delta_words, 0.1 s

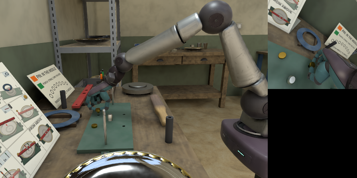R -154 317 760, 0 100 0, -99 0 15, 8, tips 18 30 107, 18 62 108, 7 45 63, -10 43 56, -22 41 51. Base. Camera 1147, 0 28 96, 100 1 0

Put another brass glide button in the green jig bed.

R down 3 close 8t500507496i502489495m500499501r500500500l500500500 B500500500
